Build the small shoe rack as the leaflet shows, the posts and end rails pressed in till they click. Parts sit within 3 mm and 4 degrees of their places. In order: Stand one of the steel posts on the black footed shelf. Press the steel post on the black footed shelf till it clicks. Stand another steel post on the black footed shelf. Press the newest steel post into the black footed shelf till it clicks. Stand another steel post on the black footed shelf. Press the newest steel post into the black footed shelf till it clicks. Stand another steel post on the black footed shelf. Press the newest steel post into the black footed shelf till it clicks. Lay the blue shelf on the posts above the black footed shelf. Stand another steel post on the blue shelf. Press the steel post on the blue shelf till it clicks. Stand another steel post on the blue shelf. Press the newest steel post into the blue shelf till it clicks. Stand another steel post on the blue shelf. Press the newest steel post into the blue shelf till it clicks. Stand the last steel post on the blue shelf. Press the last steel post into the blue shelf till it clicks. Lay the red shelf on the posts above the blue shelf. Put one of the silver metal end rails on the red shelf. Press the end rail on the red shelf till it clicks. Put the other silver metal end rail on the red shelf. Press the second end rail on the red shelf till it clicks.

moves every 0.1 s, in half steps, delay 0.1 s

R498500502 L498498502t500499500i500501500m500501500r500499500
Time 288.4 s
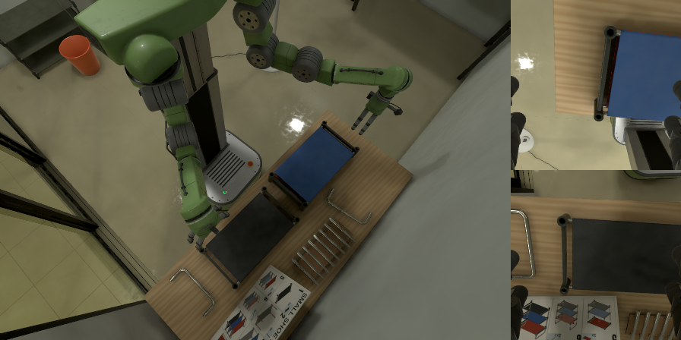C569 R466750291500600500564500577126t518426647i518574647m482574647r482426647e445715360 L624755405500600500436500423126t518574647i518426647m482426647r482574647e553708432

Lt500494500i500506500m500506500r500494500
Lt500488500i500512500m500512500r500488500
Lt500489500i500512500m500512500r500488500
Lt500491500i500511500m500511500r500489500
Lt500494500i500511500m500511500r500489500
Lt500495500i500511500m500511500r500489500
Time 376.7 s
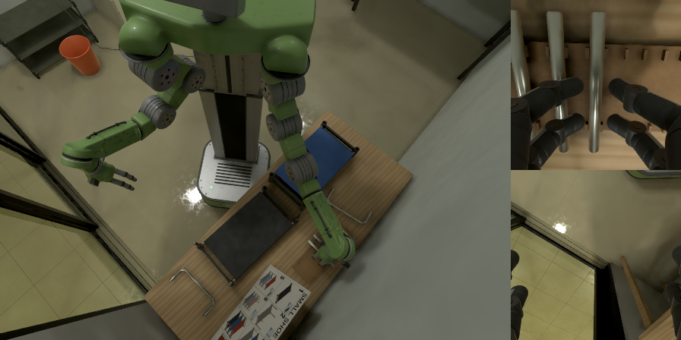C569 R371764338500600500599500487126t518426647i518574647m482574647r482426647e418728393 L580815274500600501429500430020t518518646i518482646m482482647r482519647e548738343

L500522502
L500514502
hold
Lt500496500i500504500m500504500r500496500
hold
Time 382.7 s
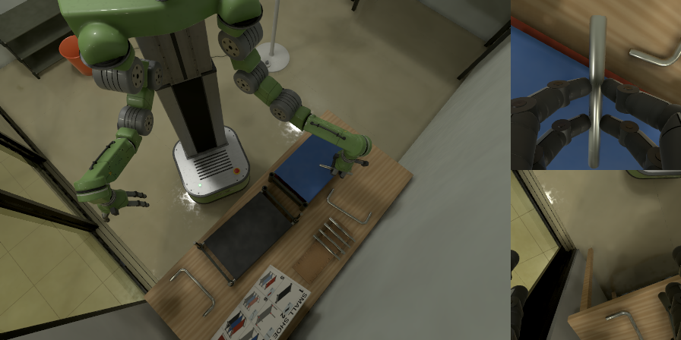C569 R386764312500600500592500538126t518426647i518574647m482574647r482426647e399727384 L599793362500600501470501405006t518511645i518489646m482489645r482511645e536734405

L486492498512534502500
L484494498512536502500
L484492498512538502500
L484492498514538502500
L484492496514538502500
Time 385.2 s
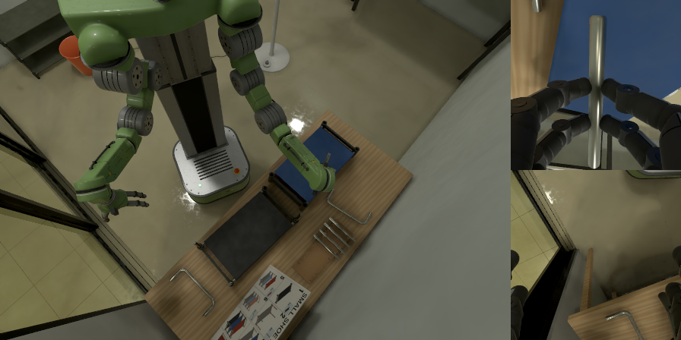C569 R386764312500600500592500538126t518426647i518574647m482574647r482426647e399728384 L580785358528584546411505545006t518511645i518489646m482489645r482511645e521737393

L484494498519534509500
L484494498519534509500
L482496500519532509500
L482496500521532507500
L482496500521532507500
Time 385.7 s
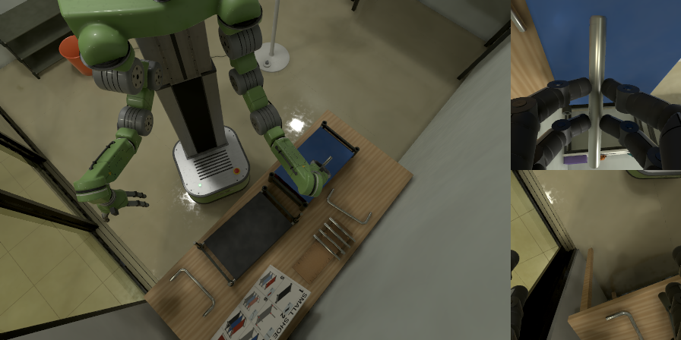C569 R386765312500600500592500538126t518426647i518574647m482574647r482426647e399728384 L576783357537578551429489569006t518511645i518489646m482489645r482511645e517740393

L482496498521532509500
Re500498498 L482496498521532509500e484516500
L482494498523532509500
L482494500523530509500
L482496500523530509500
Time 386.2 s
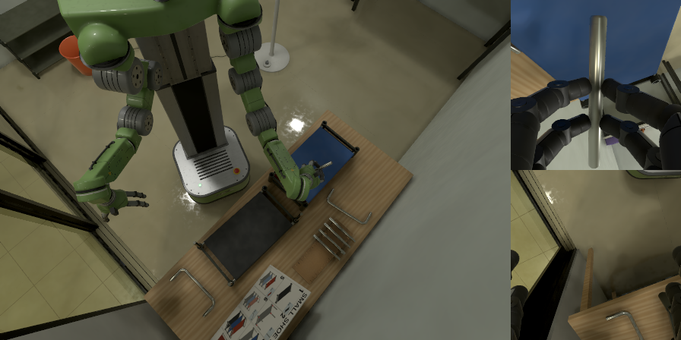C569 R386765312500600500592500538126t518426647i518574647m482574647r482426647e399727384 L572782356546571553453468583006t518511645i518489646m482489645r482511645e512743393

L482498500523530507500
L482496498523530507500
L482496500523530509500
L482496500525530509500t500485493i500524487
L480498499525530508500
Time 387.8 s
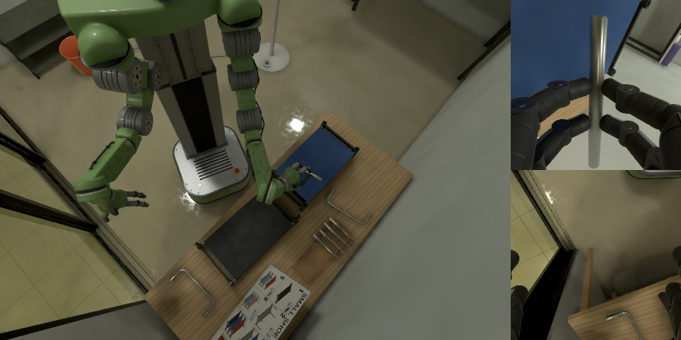C569 R386765312500600500592500538126t518426647i518574647m482574647r482426647e399728384 L561780354569552550514422562006t518511646i518489645m482489645r482511645e501750398

L484498500521520507500
L480498499527526506500
L478498499529526506500
L478498499529526506500
L478500499529526506500
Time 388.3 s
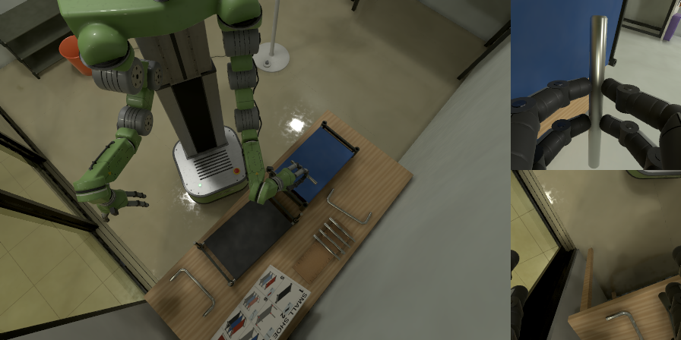C569 R386765312500600500592500538126t518426647i518574647m482574647r482426647e399728384 L557780353575546547526414543006t518511646i518489645m482489645r482511645e498751400

L478500499529526506500
L478498499530524504500
L478500499532524504500
L476502499532524504500
L476500499532524504500
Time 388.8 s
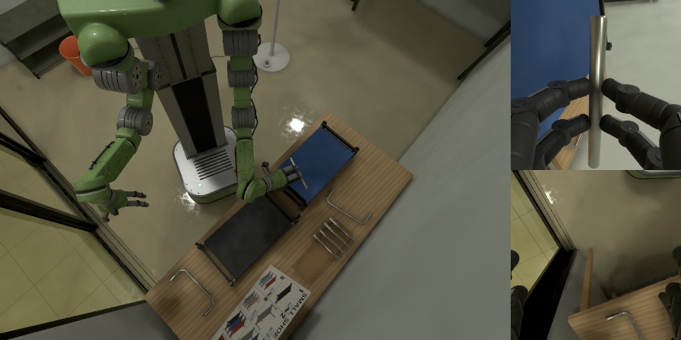C569 R386765312500600500592500538126t518426647i518574647m482574647r482426647e399728384 L551780352583538541537408510006t518511646i518489645m482489645r482511645e495753404

L476500501532522502500
L476502499532522502500
L476502499532522502500
L474502498532522502500
L474502498532522502500
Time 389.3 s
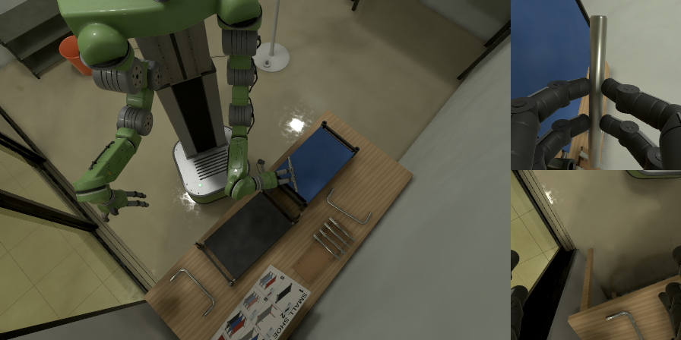C569 R386765312500600500592500538126t518426647i518574647m482574647r482426647e399728384 L545780351590530532539411475006t518511646i518489645m482489645r482511645e492755407

L474502498532522500500
L472502498532522500500
L472504500533522498500
L472504498533520498500
L472504498533520498500
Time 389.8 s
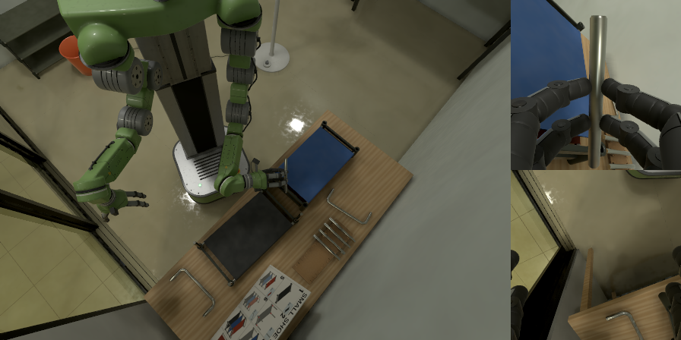C569 R386765312500600500592500538126t518426647i518574647m482574647r482426647e399728384 L537781350595522521531424443006t518511646i518489645m482489645r482511645e490756412

L470504498535520497500
L468504500535520495500
L468506498533518494500
L468506498533518494500
L468506498533518494500
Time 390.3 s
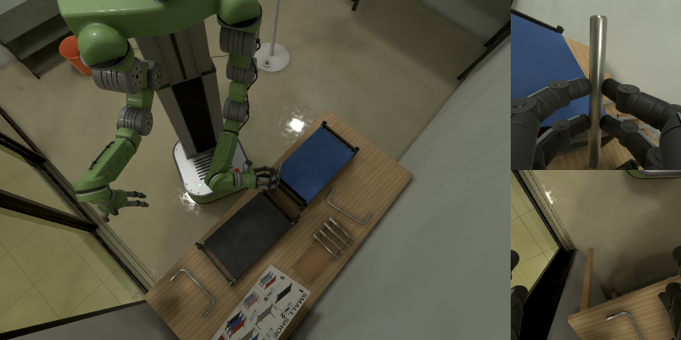C569 R386765312500600500592500538126t518426647i518574647m482574647r482426647e399728384 L530782348598515511518443420006t518511646i518489645m482489645r482511645e488757415

L468506498533518492500
L466506497534518491500
L466506497534518491500
L466508497534518491500
L466508497534516489500
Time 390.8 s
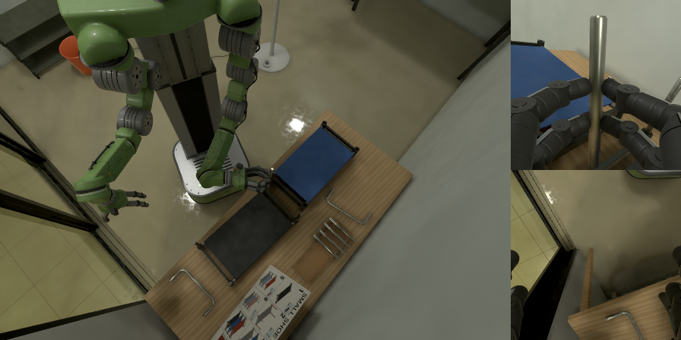C569 R386765312500600500592500538126t518426647i518574647m482574647r482426647e399728384 L520783346600506497498473404006t518511646i518489645m482489645r482511645e486757417

L470512498532516488500
L486524496525512491500
L503534496517508494500
L506524499508504497500
L504508501
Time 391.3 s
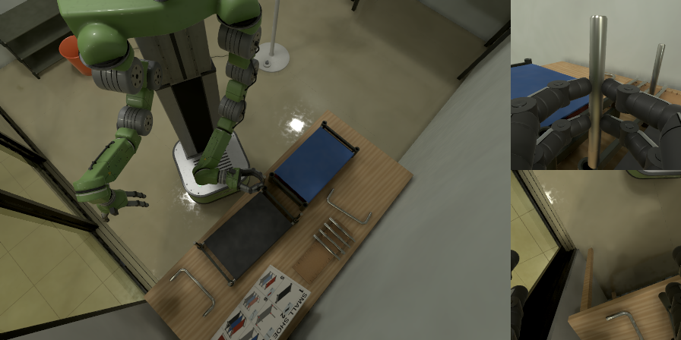C569 R386765312500600500592500538126t518426647i518574647m482574647r482426647e399728384 L515788345599500486486498401006t518511646i518489645m482489645r482511645e484758417

L502500502
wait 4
L502500502
hold
hold
L502498502
hold
L505500505500500502500
L513506510
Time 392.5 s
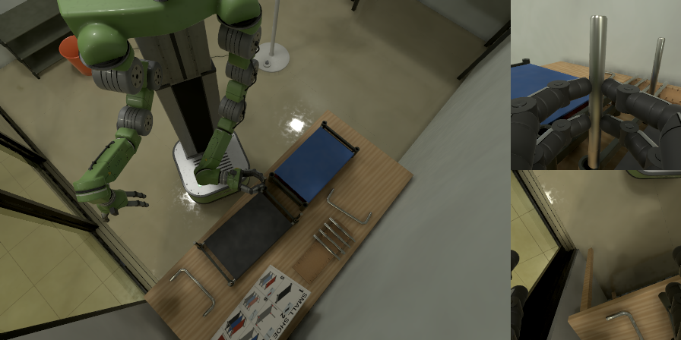C569 R386765312500600500592500538126t518426647i518574647m482574647r482426647e399728384 L516790344599500485485500401006t518511646i518489645m482489645r482511645e484758417

L515512510
L509518507
L504520503
L502522502
L500516502t500492497i500513494m500512495r500488495
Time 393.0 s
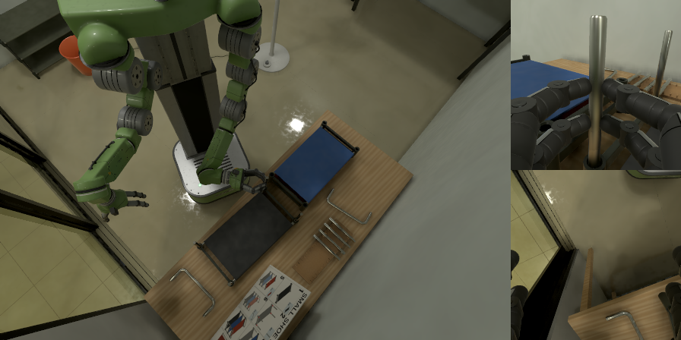C569 R386765312500600500592500538126t518426647i518574647m482574647r482426647e399728384 L518793346599500485485500401006t518511646i518489645m482489645r482511645e485758417

Lt500499500i500501500m500501500r500499500
Lt500501500i500499500m500499500r500501500
L502500502t500501500i500498500m500498500r500501500
Lt500502499i500498499m500498499r500502499
hold
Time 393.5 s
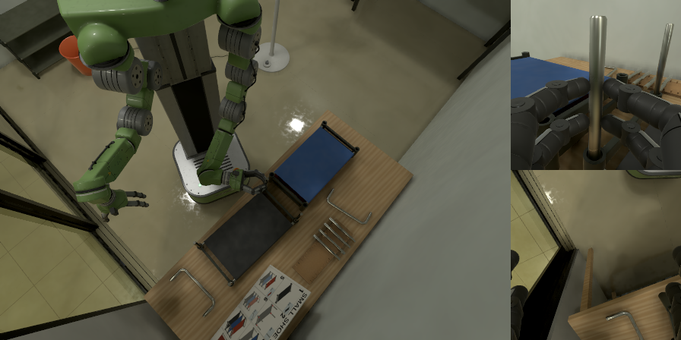C569 R386765312500600500592500538126t518426647i518574647m482574647r482426647e399728384 L518796346599500485485500401010t518513646i518487646m482487646r482513646e485758416

Li500499500
Lt500502501i500498501m500498501r500502501
L502488502t500502501i500497501m500498501r500502501
L502470502t500502501m500498501r500503501
L502452502m500498501
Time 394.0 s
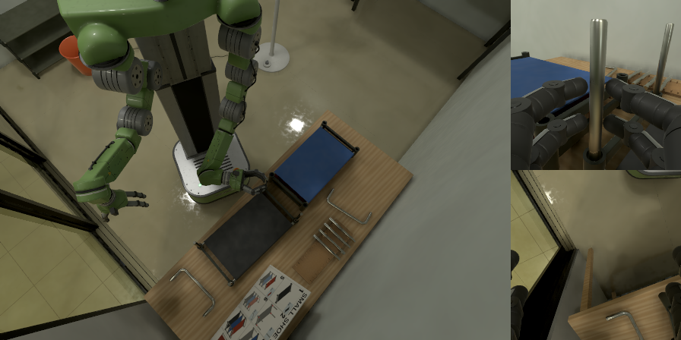C569 R386765312500600500592500538126t518426647i518574647m482574647r482426647e399728384 L518796346599500485485500401014t518515646i518485646m482485646r482515646e485758417

L504440503t500501500e513502526
L504440503t500501500e513502524
L504452503e508500517
L502468500
hold
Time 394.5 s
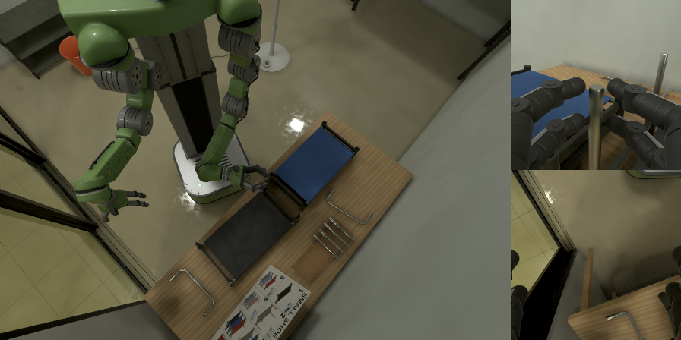C569 R386765312500600500592500538126t518426647i518574647m482574647r482426647e399728384 L518782346599501485485500401018t518517646i518483646m482483647r482517646e487758422

hold
Lt500497500i500502500m500503500r500498500
Lt500495500i500504500m500505500r500496500
Lm500505500
Lt500495500i500504500m500506500r500496500
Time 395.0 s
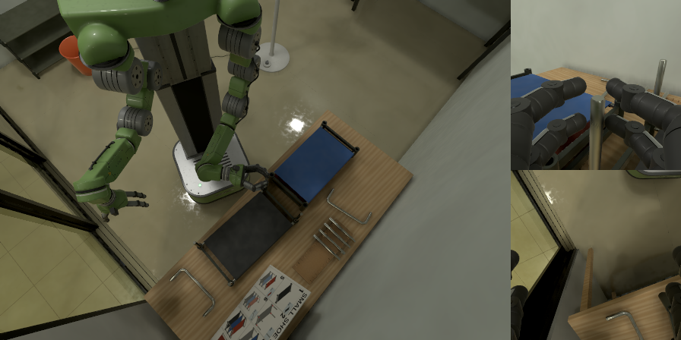C569 R386765312500600500592500538126t518426647i518574647m482574647r482426647e399728384 L519780346599500485485500401016t518516646i518484646m482484647r482517646e487758422

Lt500495500i500504500m500506499r500496500
Lt500495500i500504500m500501499r500501500
Lt500495500i500504500m500500499
Lt500495500i500504500
Lt500497500i500504500
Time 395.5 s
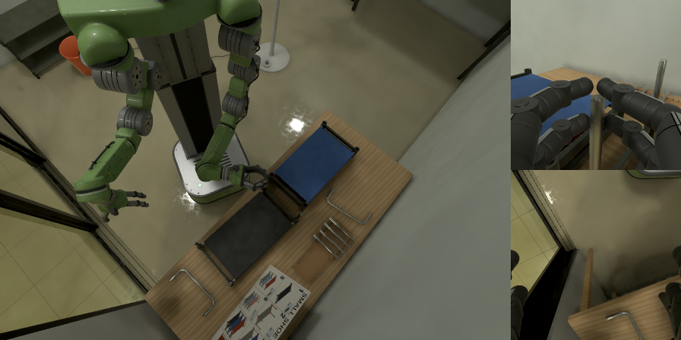C569 R386765312500600500592500538126t518426647i518574647m482574647r482426647e399728384 L518780346599500485485500401001t518507647i518490646m482488647r482515647e487758422

Li500505500
Lt500497499i500504499m500504499r500496499
Lt500496498i500505497m500505498r500495498
L502502502i500504497m500505498
L501514504t500496498i500505497m500505498r500495498
L501528504i500505498r500495499
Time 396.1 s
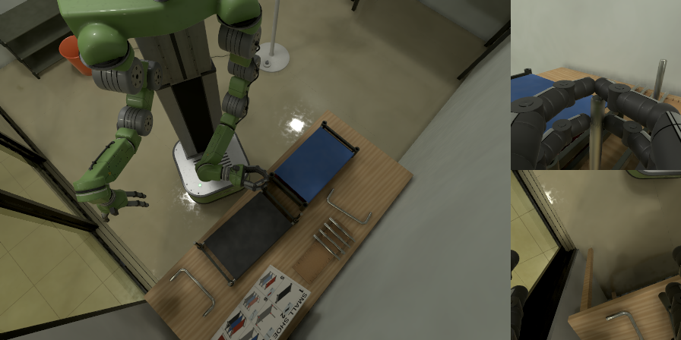C569 R386765312500600500592500538126t518426647i518574647m482574647r482426647e399728384 L519780346599500485485500401000t518505647i518492646m482489646r482514646e487758422

L501534504t500494497i500509496m500509497r500491497
L503540506502502502500t499487494i500519491m500518492r500482493
L503538505t497482490i500527485m500525487r500474487
hold
hold
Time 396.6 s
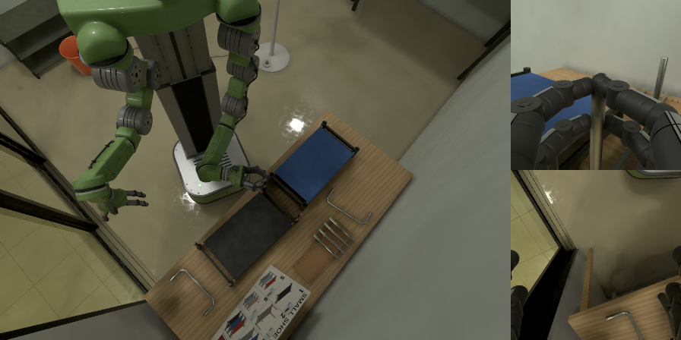C569 R385764313500600500592500538126t518426647i518574647m482574647r482426647e399728383 L518783346599498484484498401000t523503646i518492647m482490646r482513646e487758421

L504532503
L504520503
L502504502
L502490500
L500482500502500502500
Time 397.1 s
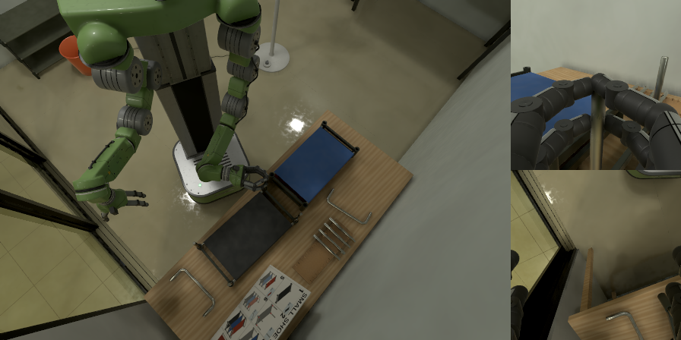C569 R385765313500600500592500538126t518426647i518574647m482574647r482426647e399728383 L519782346599499484484499401000t522502645i518492646m482491646r482513646e487759422

L500480502
hold
hold
L500498502
hold
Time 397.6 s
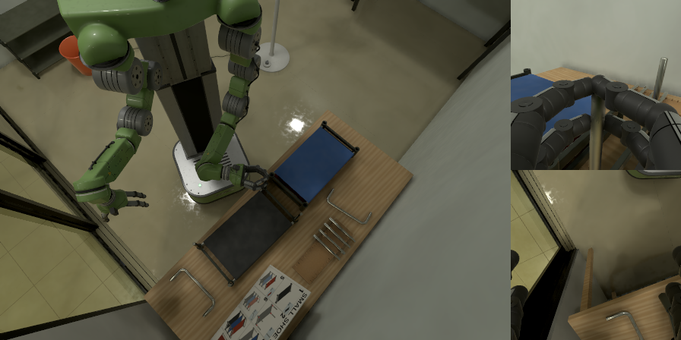C569 R386764312500600500592500538126t518426647i518574647m482574647r482426647e399728384 L519780346599501484484500401000t521502645i518492646m482491646r482513646e488758423

hold
L500508502
L500518502t498485492i500525486r500476488
L500514502t498492495i500518491m500516492r500482492
Lt498506499i500502497m500502498r500495498
